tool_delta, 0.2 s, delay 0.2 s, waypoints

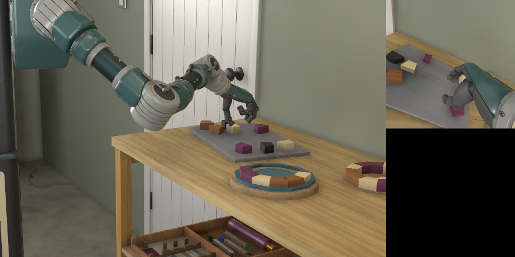R 151 472 1913, 10 97 22, 93 -17 33, 41, tips 15 19 124, 24 75 126, 7 75 125, -10 40 66, -22 39 59. Base. Camera 565, 0 25 97, 100 -2 0

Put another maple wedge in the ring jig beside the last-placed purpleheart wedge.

R550519516508511495501t500500500i500501500m500499500r500500500l501500499 B500500500
